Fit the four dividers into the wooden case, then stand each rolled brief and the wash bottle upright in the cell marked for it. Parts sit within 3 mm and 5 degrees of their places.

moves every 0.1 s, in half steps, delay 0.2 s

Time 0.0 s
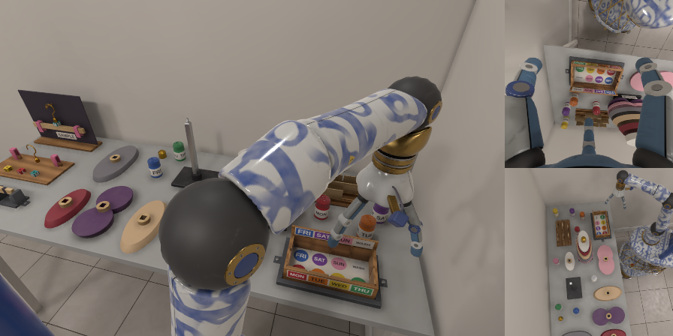C536 R553607348500600500421500561142t500418647i571541647m429541647e491551296

hold
R500496500
R500486500e500486500
R500474500e500472500
R500462500e500460500
R500452500e500458500
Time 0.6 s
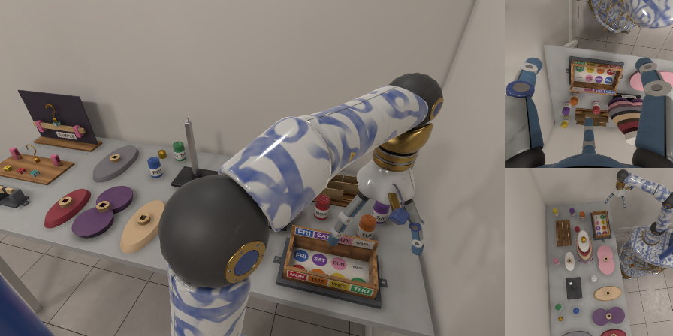C536 R553605348500600500421500561142t500418647i571541647m429541647e491550296

R500444500e500456500
R500450500e500456500
R500456500e500456500
R500458500e500456500
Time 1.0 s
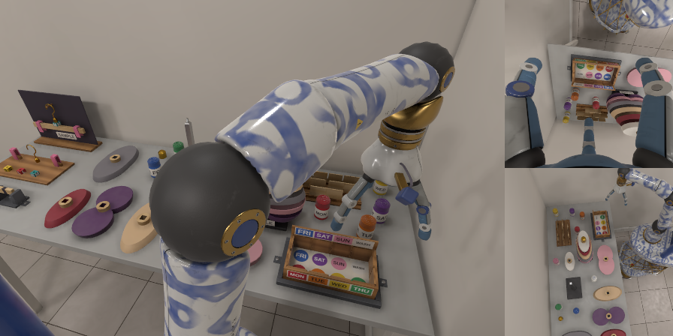C536 R553594348500600500421500561142t500418647i571541647m429541647e491542296

R500454500e500456500
R500454500e500456500
R500456500e500456500
R500460500e500456500
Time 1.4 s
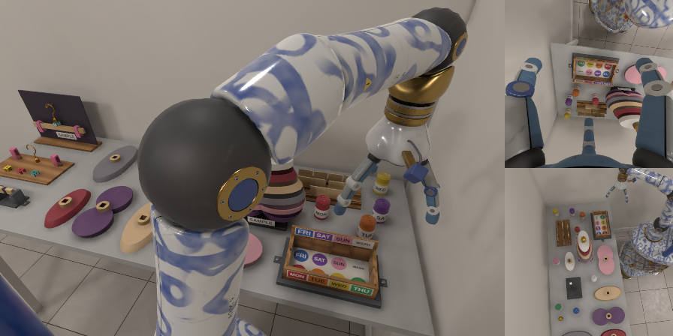C536 R553585348500600500421500561142t500418647i571541647m429541647e491532296

R500458500e500456500
R500456500e500456500
R500456500e500456500
R500458500e500456500
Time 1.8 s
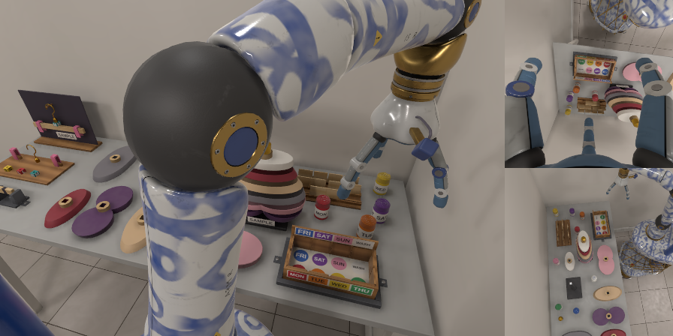C536 R553576349500600500421500561142t500418647i571541647m429541647e491523296

R502466499e499456498
R502478499e499466498
R500490500
hold
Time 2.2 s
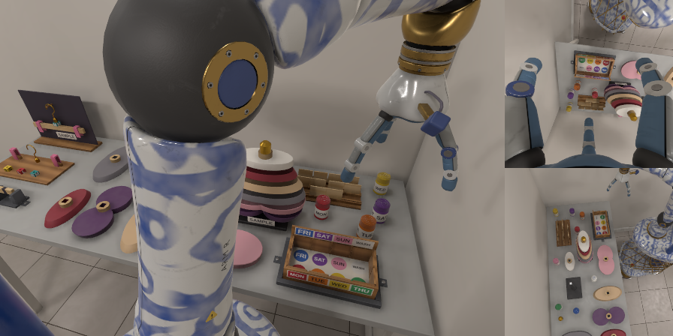C536 R553568348500600500421500561142t500418647i571541647m429541647e491514296

hold
hold
hold
B501503500
B505509500
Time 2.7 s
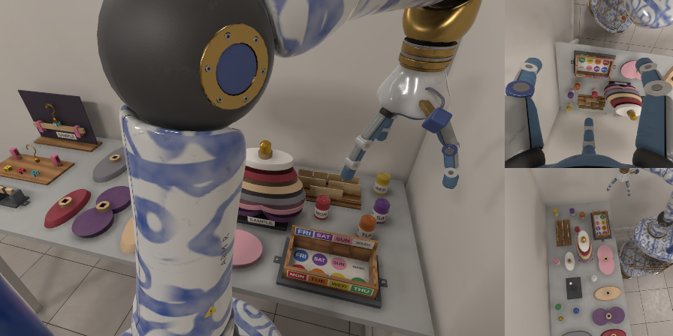C536 R553567348500600500421500561142t500418647i571541647m429541647e491512296

B510518500
B516528500
B520537500
B524544499
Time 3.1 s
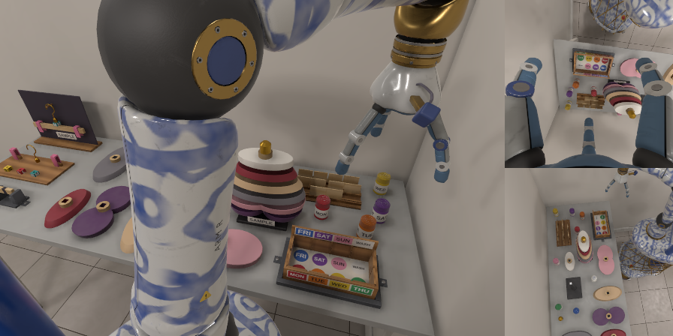C536 R551567353500600500421499561142t500418647i571541647m429541647e490512300

B528550499
B531555500
B532559500
B533561499
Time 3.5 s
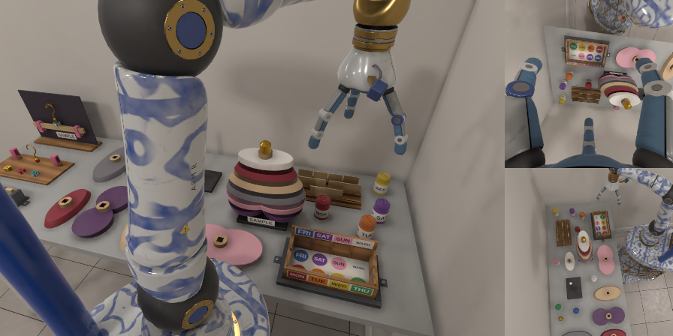C536 R543567373500600500421500562142t500418647i571541647m429541647e482512318

B534562499
B533560500
B532558500
B530554500
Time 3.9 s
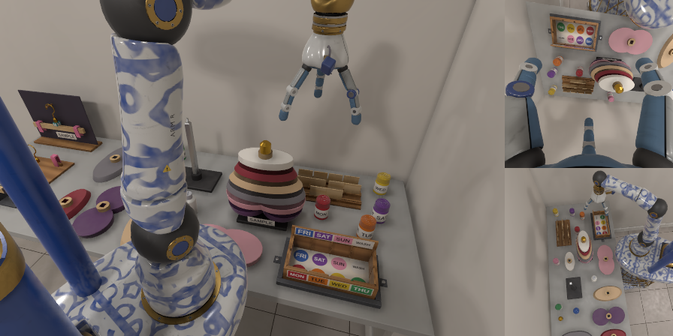C536 R531567400500600500421500562142t500418647i571541647m429541647e471512345

B527548499
B522541499
B518534500
B514526500
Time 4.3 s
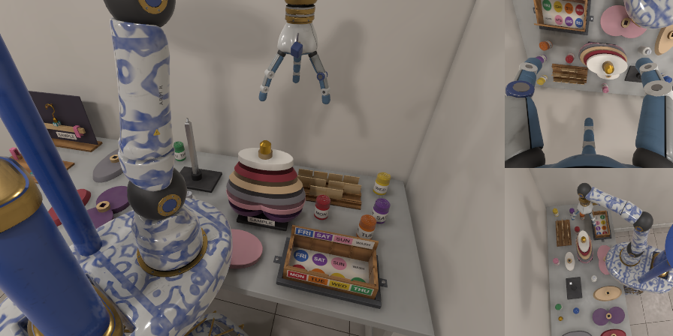C536 R522567424500600500421500562142t500418647i571541647m429541647e461512369

B509516500
B504507500
hold
hold
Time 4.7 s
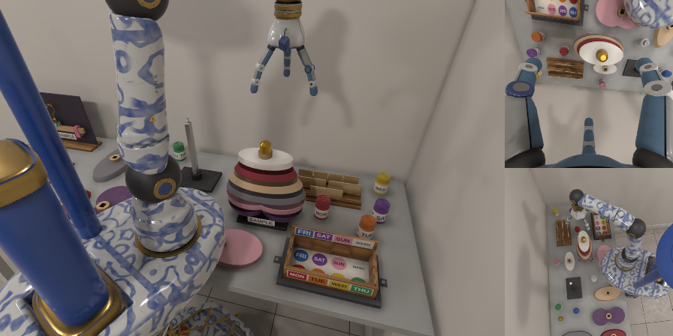C536 R518568434500600500421500562142t500418647i571541647m429541647e456512381

hold
hold
hold
R509512507500504500500t500503500i498499500m502499500
R519528516500510500500t500508500i493496500m507496500
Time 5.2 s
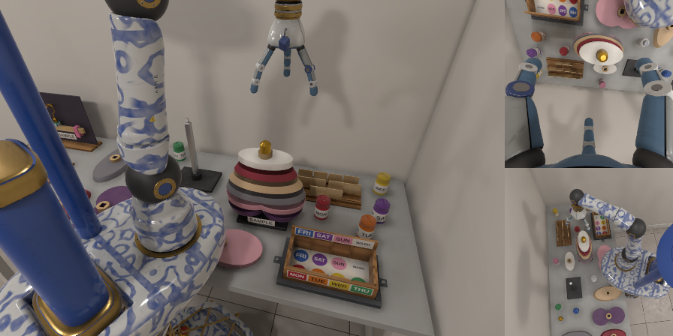C536 R518567433500600500421500562142t500418647i571541647m429541647e455512381

R532552528500520500500t500512500i490494500m510494500
R545572538500528500500t500511500i491495500m509495500
R552584546500530500500t500508500i491495500m509495500
R555586549502532499500t500506500i491495500m509495500
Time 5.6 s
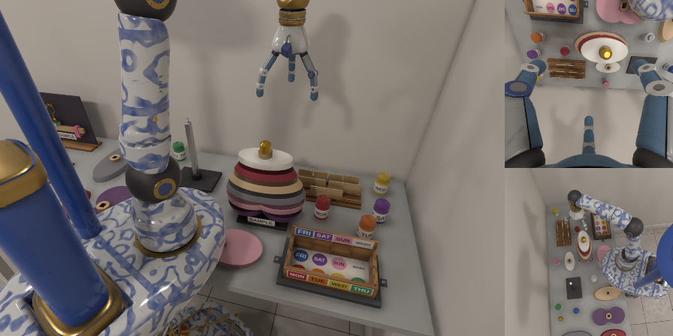C536 R521573436499600500426500567132t500426647i564537647m436537647e459513384

R555586547501532497500t500505500i491495500m509495500
R555586547501532497500t500505500i491495500m509495500
R555588549502532499500t500506500i491495500m509495500
R557588549502534499500t500507500i491494500m509494500
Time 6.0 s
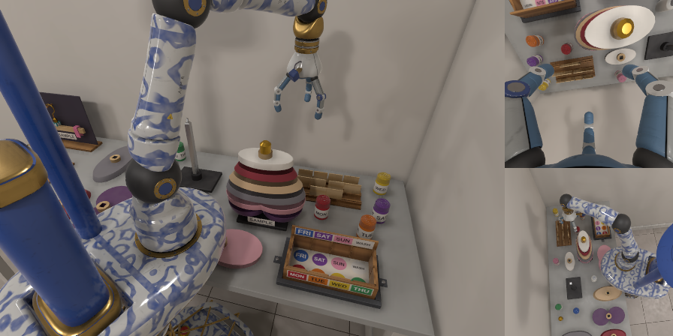C536 R532591446499600500443500582109t500436647i553531647m447531647e471517395

R557588549501534497500t500508500i490494500m510494500
R557586549501532497500t500508500i490494500m510494500
R555586549501532497500t500508500i490494500m510494500
R555588549501532497500t500508500i489494500m511494500
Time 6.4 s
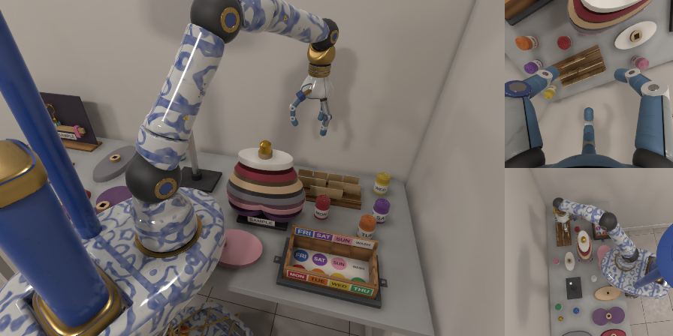C536 R544610457499600500464500593087t500444647i543524647m457524647e484527406

R555590547501532497500t500509500i489494500m511494500
R553590544502532499500t500512499i489494499m511494499
R547594540502532499500t500512499i488493499m512493499
R542600535501534497500t500512500i490494500m510495500
